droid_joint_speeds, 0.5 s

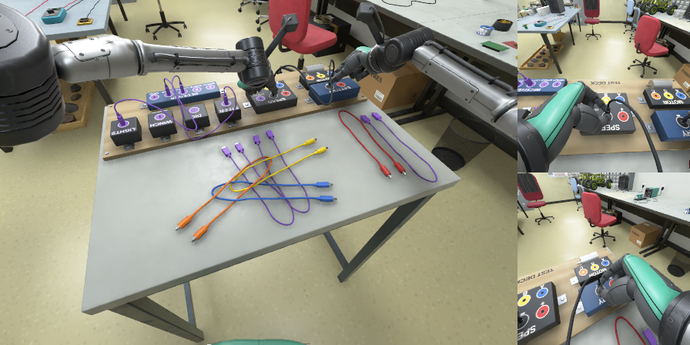R joints 82 36 -66 61 61 -42 63, 773 -209 75, 28 54 -79, 90 -43 3, 0, tips 15 38 124, 17 58 125, 7 45 63, -10 43 56, -22 42 51. L joints 108 8 -116 63 58 -45 126, 736 -36 63, 34 -49 -80, -82 -57 0, 0, tips 15 -38 123, 16 -59 125, 6 -45 63, -10 -43 56, -22 -42 51. Torso joints 199. Base. Head 0 40. Camera 161 0 401, 64 0 -77, 0 -100 0

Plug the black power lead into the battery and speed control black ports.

[-0.03, -0.04, 0.00, -0.06, 0.00, 0.04, -0.03, 1.00, 0.000, 0.003, -0.001, -0.001, -0.003, 0.000, 0.000, 0.000, 0.000, 0.000, 0.000, 0.000, 0.000, 0.000, 0.000, -0.05, -0.03, 0.00, -0.06, -0.03, 0.03, 0.00, 1.00, 0.001, -0.002, -0.001, 0.001, 0.002, -0.001, 0.000, 0.000, 0.000, 0.000, 0.000, 0.000, 0.000, 0.000, 0.000, 0.000, 0.000, 0.000, 0.000, 0.00, 0.00]
